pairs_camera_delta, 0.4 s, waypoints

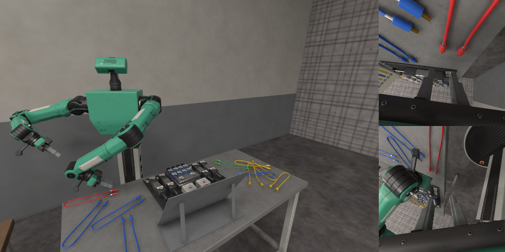R -744 168 1005, 70 65 30, -59 27 76, 28. L -465 342 1038, 70 53 48, -40 -26 88, 28. Base. Camera 706, 1 -96 -29

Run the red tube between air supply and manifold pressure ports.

R: position x=+0 y=+0 z=+0 | L: position x=+10 y=+58 z=+16 rotation rx=+0.1 ry=-0.5 rz=-0.2 | base forward=+0 left=+0 turn_left=+0.0
